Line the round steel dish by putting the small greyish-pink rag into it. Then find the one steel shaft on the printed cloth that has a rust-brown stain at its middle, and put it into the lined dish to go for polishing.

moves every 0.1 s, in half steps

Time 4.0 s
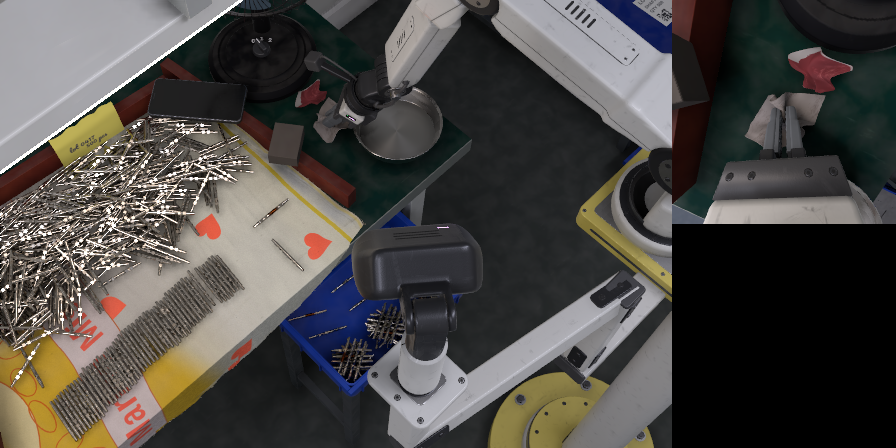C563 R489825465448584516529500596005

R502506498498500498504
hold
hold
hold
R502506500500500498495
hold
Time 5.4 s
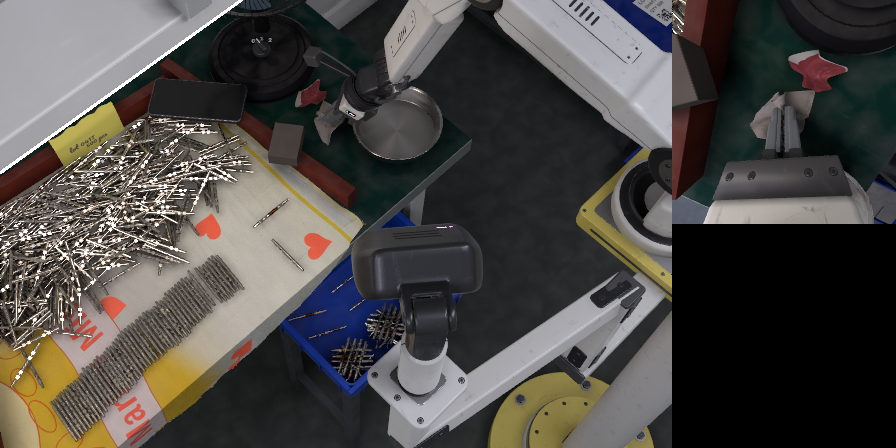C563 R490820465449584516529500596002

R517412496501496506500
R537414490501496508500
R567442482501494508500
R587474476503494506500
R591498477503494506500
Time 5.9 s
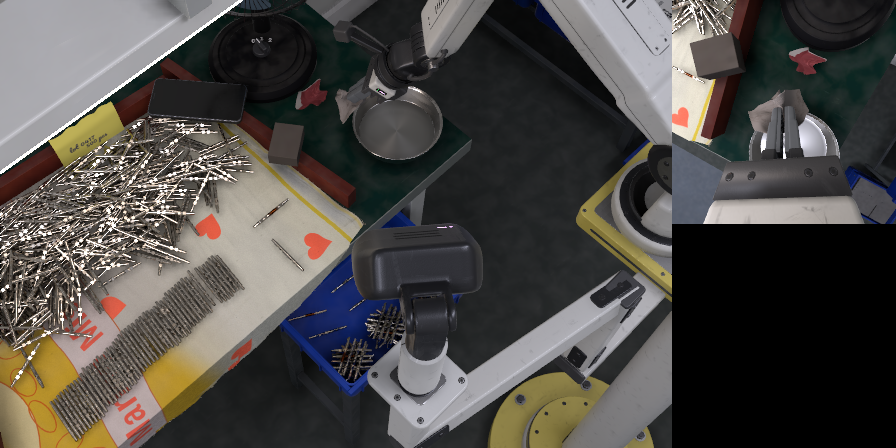C563 R502803462443581515525500597002

R581508480501496506500
R558510485
R535506490500498502500
R517502496
hold
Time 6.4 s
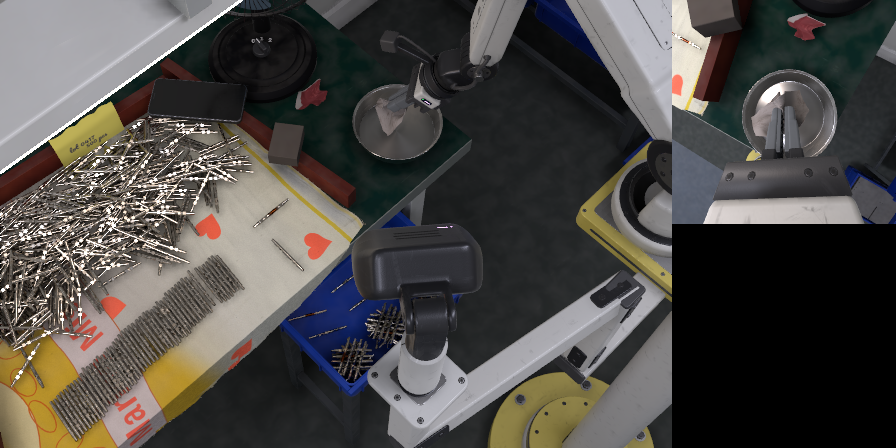C563 R516805458440579514523500597002

R500500500
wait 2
R500512500
R500524498
R500544498500498500500
R500560496
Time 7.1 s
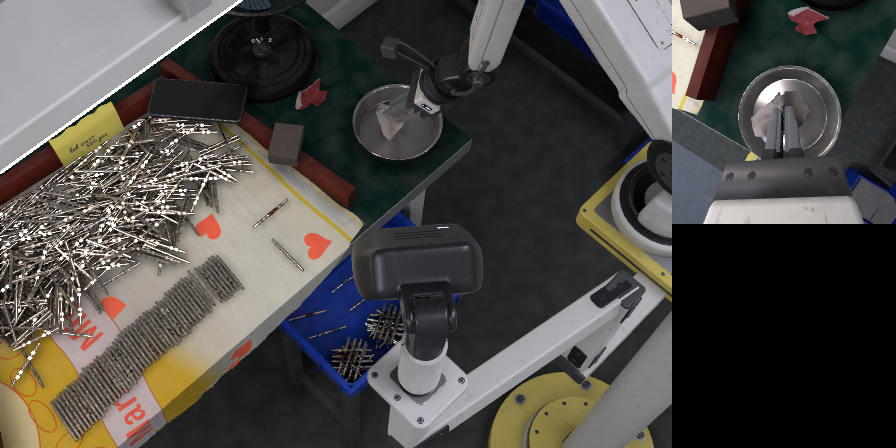C563 R516809458440579513522500598002

R502560498500498500500
R502548498
R500536500
R500524500500500500510
R500512500
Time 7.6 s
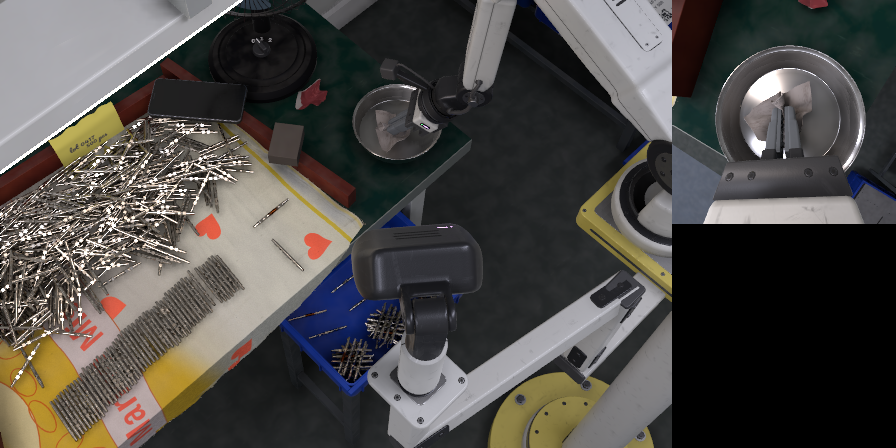C563 R516821458440579513521500598005

R500504500500500498521
hold
R500502498500500498512
hold
hold
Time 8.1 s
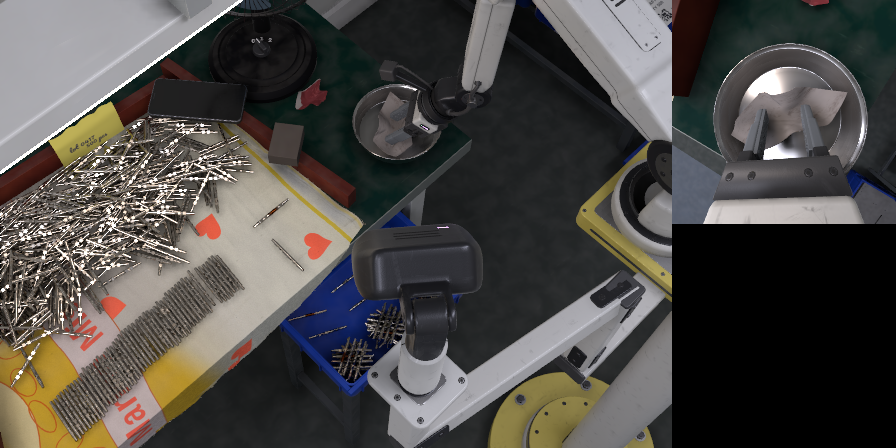C563 R516821458440579513521500598037

hold
hold
hold
hold
hold
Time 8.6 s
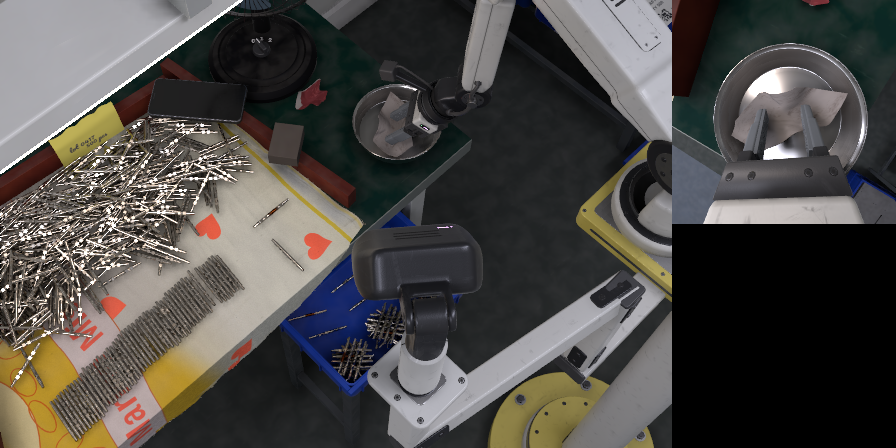C563 R516821458440579513521500598037

hold
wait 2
R500490500
R500476500500498498497
R498450498500490498500
R491430491500482498500
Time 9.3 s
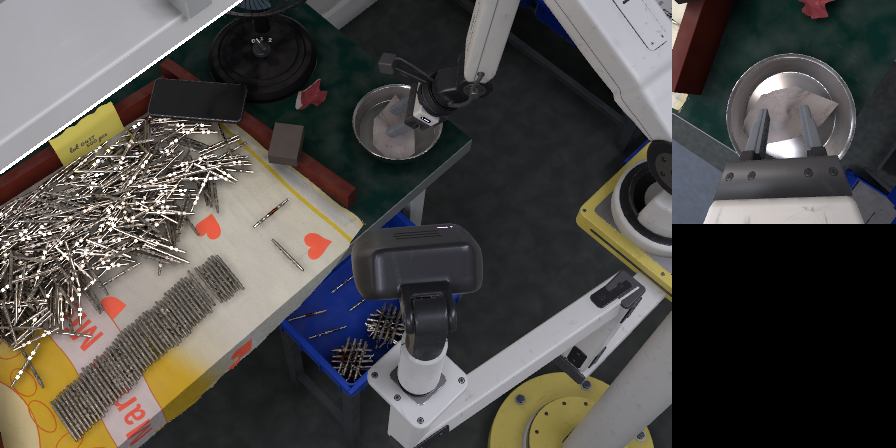C563 R516814457441580510517499599034

R471426476500472498500
R446436461498468498500
R426460447498468498500
R416484442500470498497
R411498437500472498500
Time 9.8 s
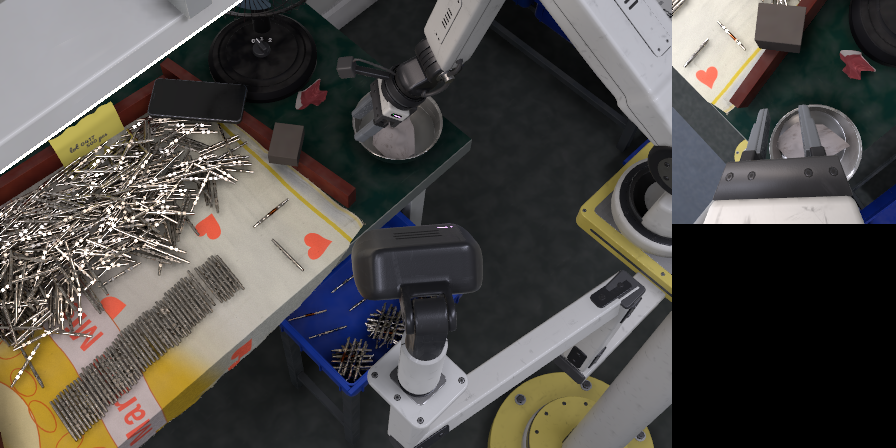C563 R499803445442581494490499599031

R411500437500472498496
R411500437500472498500
R413502439500474498500
R413508439500474498500
R416518442500472498497
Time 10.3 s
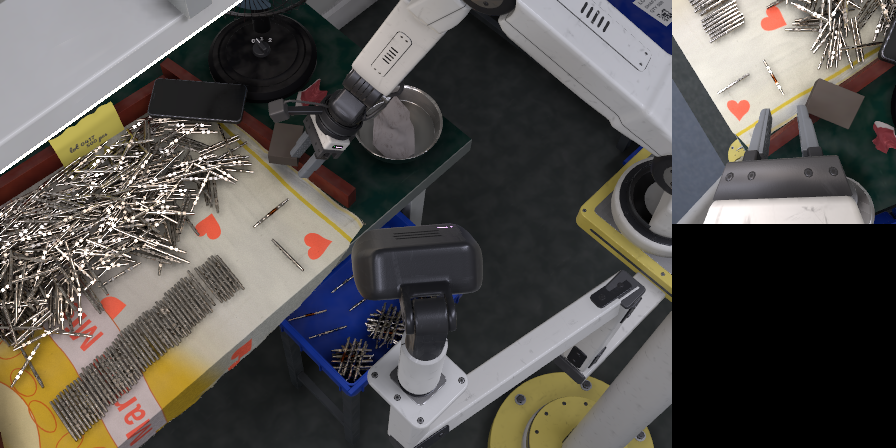C563 R476804429447582481466500594026

R426530447500474498500
R439536454500478498500
R457530469500484500500
R476522483500490500500
R489510493
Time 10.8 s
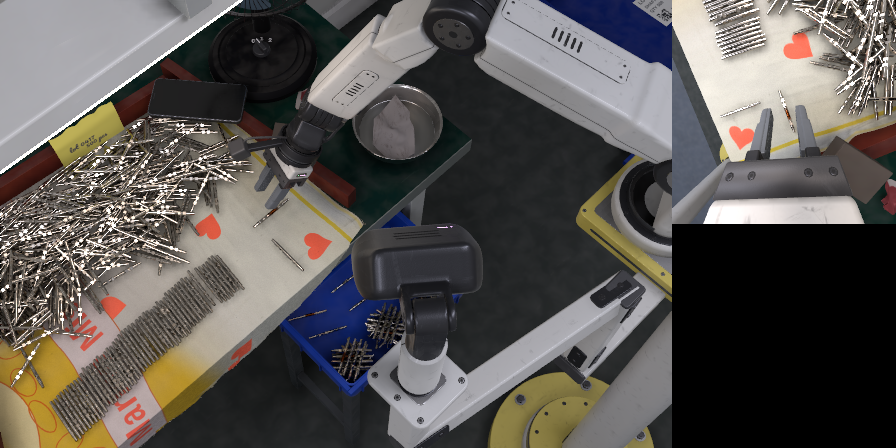C563 R465812420451583473452500587026

R496504498500498500500
R500500500
hold
hold
R498508500
R496520498
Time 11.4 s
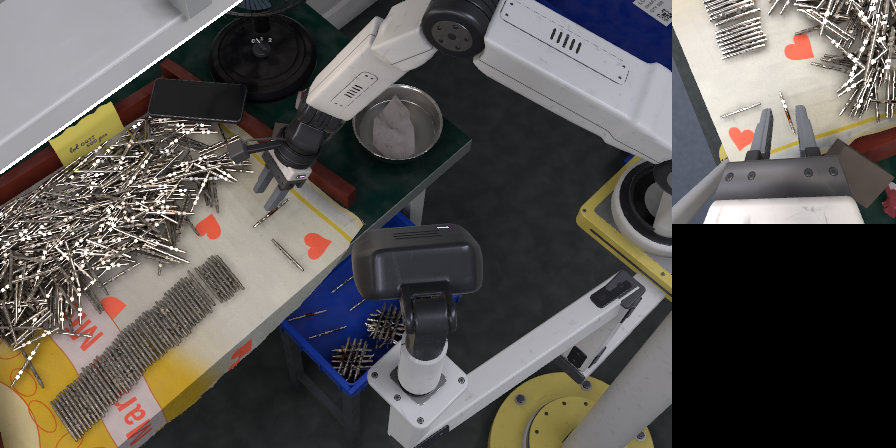C563 R464812420451583473451500587026

R497538496
R495550495
R496546498
R498534498
R500524500
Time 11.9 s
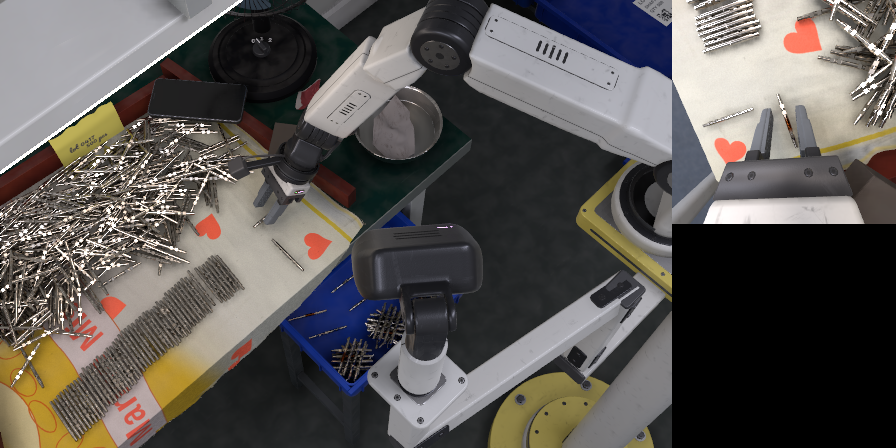C563 R463823419452583473451500587026

R500518500
R500512500
hold
hold
R500500500500500500474
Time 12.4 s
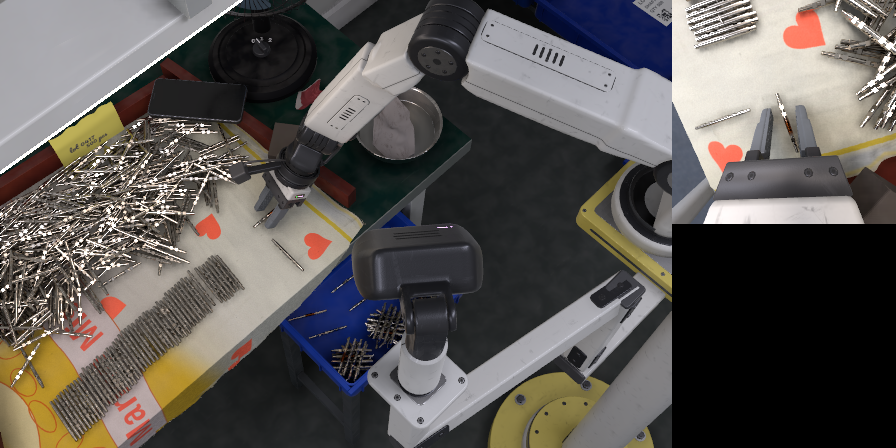C563 R463825419452583473451500587026

hold
hold
hold
hold
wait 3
R500488500
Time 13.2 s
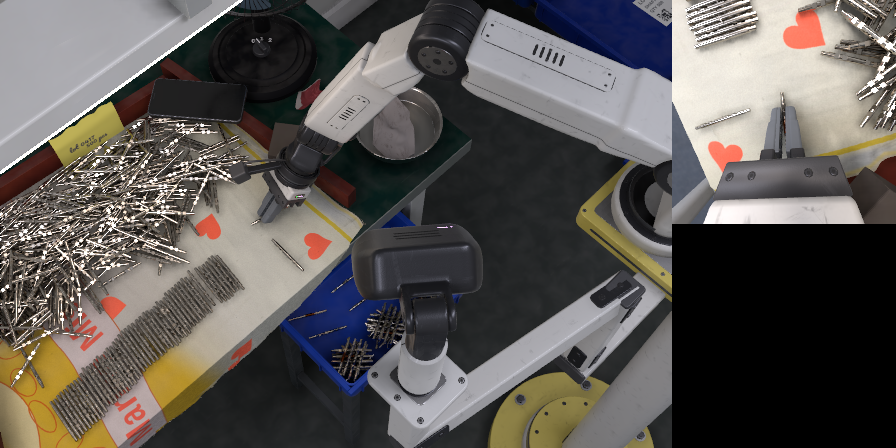C563 R463825419452583473451500587004

R500474500500502500500
R500448504500510500500
R505428507500518500500
R522422519500526500500
R542434533500532500500
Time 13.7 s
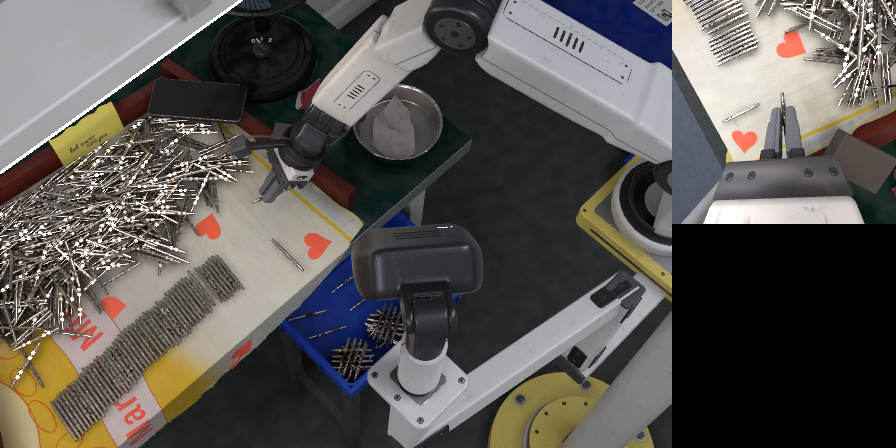C563 R466809422448583480465500594004

R565460550500536500500
R579482560500534500500
R587496567500532500500
R587498567500532500500
R589500565500532500500
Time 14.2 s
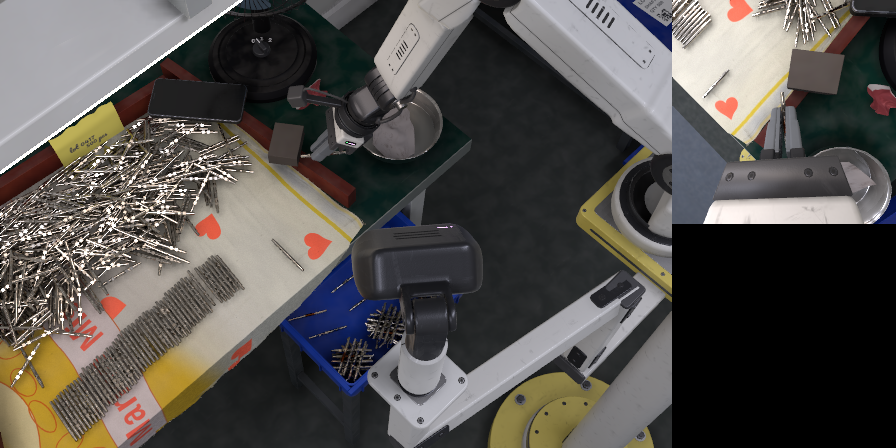C563 R487805438444583497494500600004

R589502565500532500500
R589504567500532500500
R587506565500532498500
R581510560500530498500
R570512553500526500500
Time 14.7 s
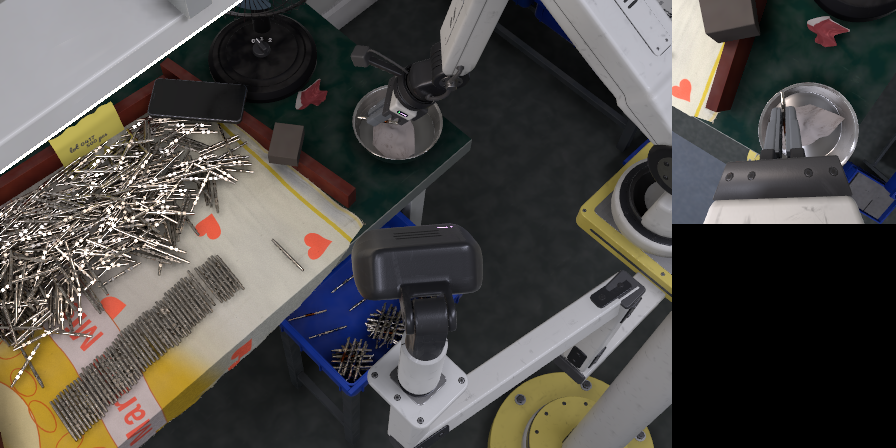C563 R510807454446583512522500597004

R550512538500518500500
R532510522500512500500
R515506510
hold
hold
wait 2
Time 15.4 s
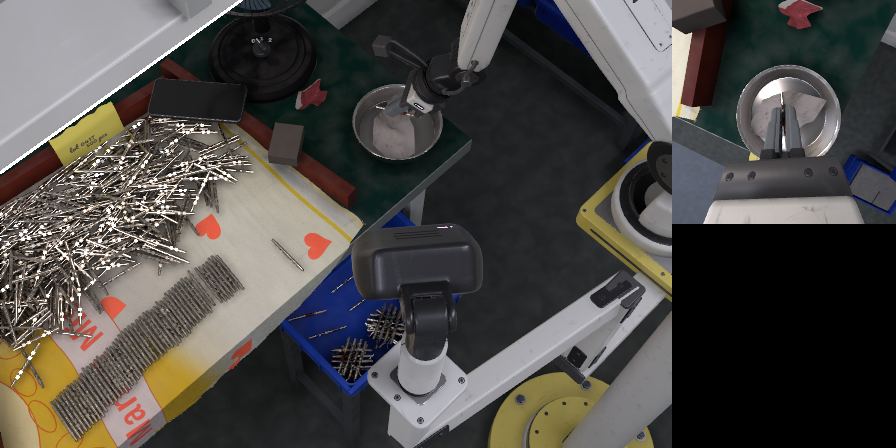C563 R515809459446583516529500596004

R500508500
R500520500
R500536500
R500546500
R500542500
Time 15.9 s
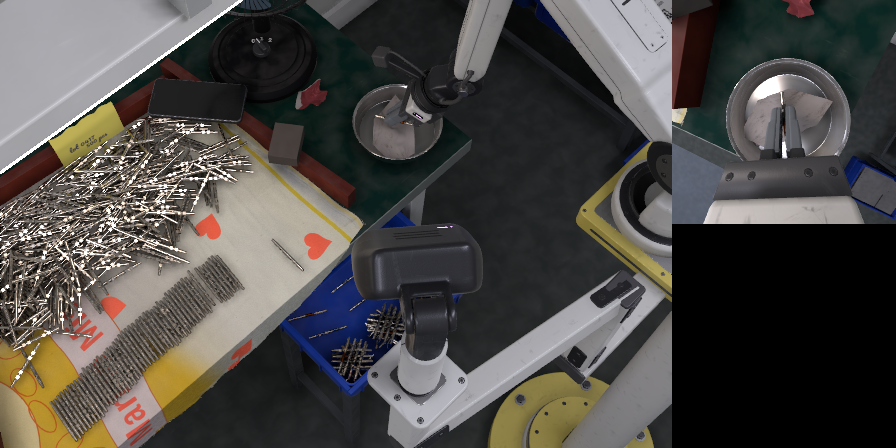C563 R515817459446583516529500596004

R500532500
R500524500
R500518500
hold
hold
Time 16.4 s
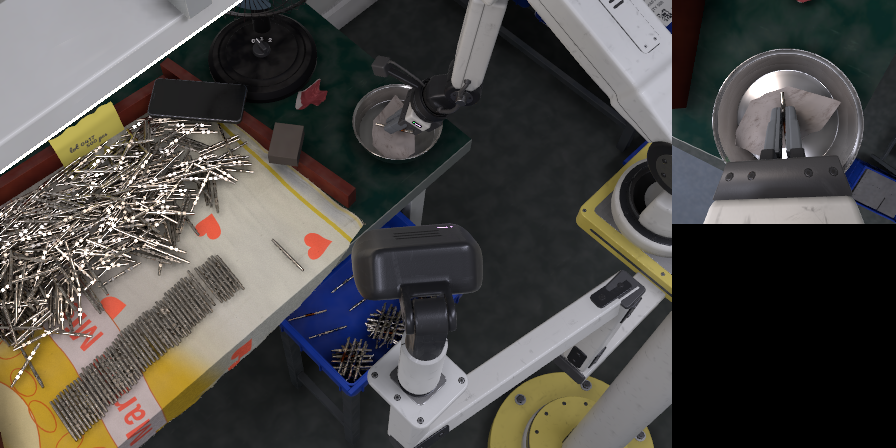C563 R515821459446583516529500596004

R500500500
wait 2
R500500500500500500510
R500500500500500498516
hold
R500498500
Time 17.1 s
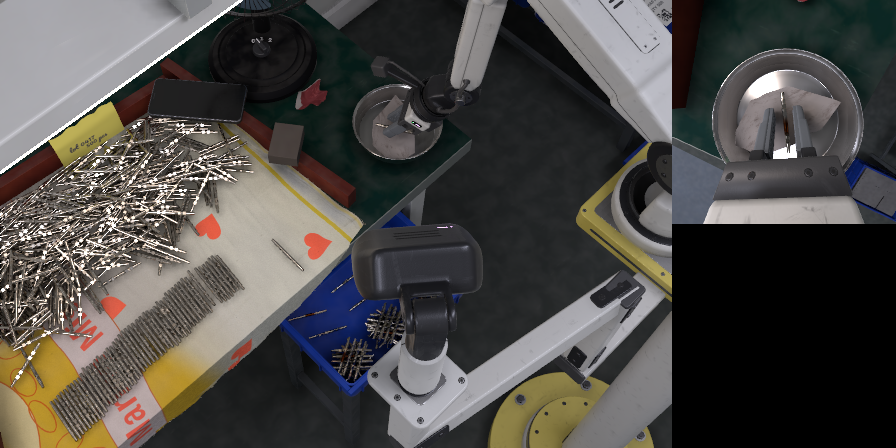C563 R515821459447583516529500596020

R500490500
R500478500500500500510
R500458498
R504440497500500500520
R514422488
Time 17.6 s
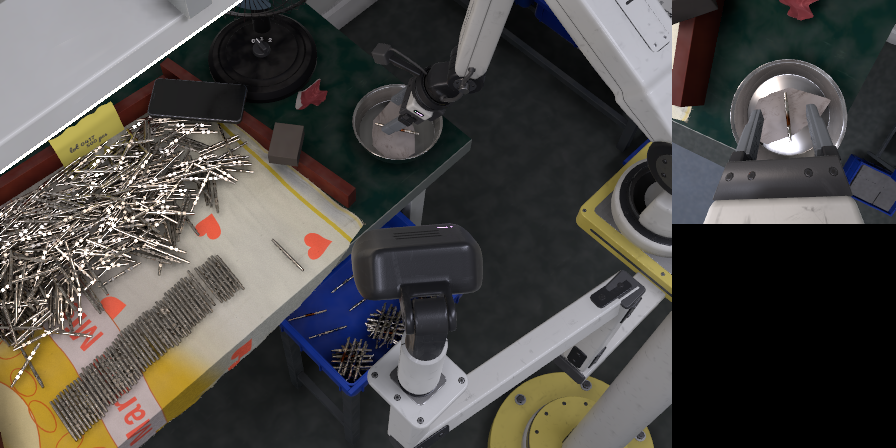C563 R516811458447583516529500596050

R522416481500500500514
R527424475
R527438475500500502505
R520458480
R514476488
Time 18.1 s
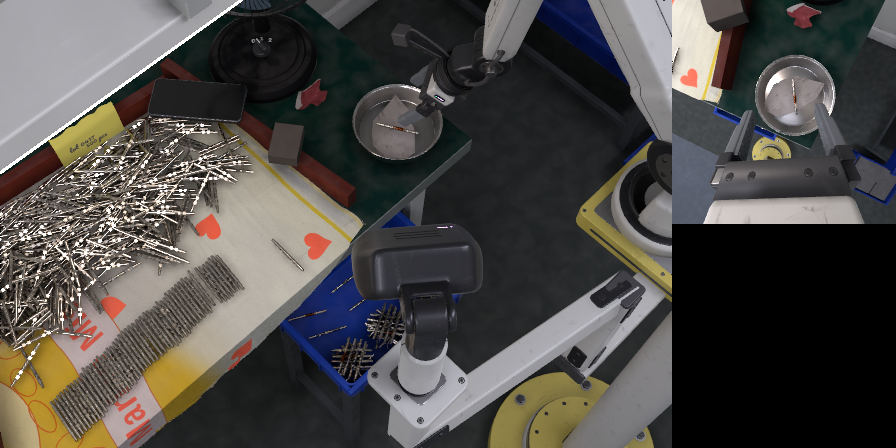C563 R522795453446583517530500596068

R507490493
hold
hold
hold
hold
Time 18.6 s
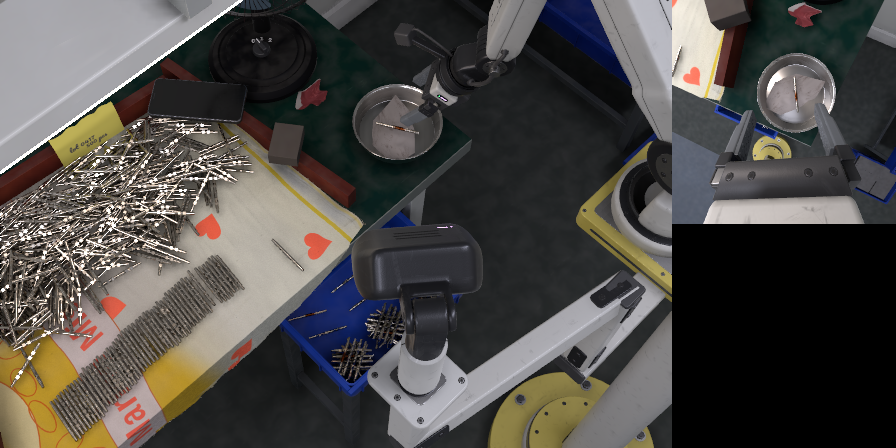C563 R523794452446583516530500596068

hold
hold
hold
hold
hold
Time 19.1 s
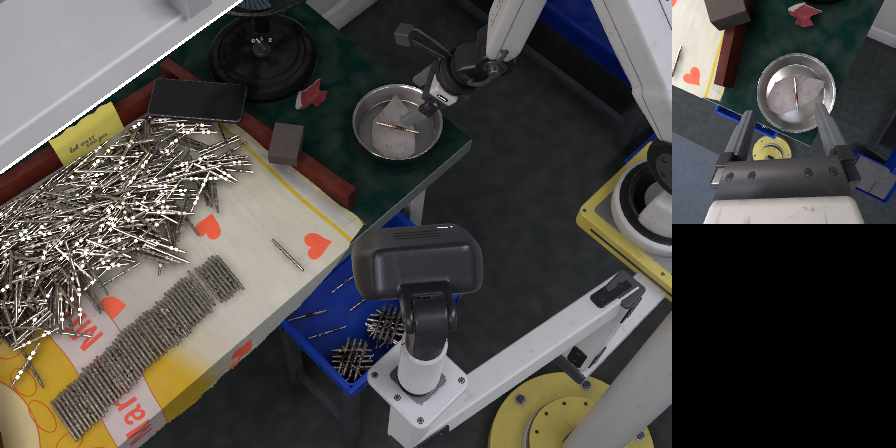C563 R523794452446583516529500596068

hold
hold
hold
hold
hold
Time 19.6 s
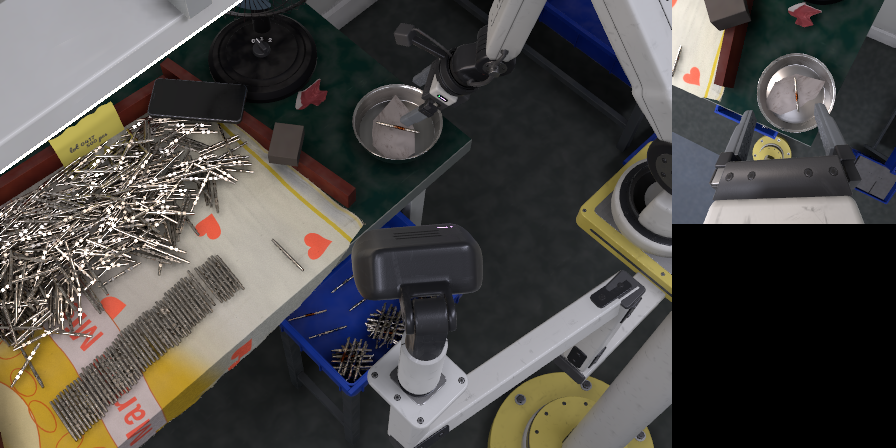C563 R523794452446583516529500596068

hold
hold
hold
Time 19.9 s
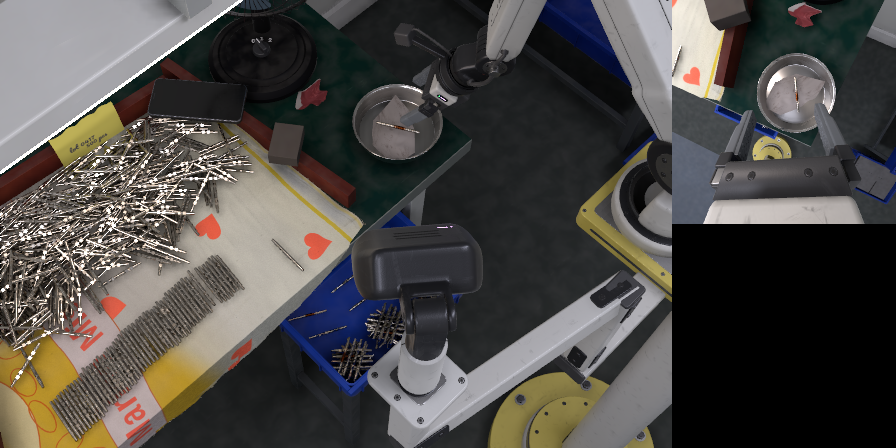C563 R523794452446583516529500596068

hold
hold
hold
hold
hold
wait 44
done
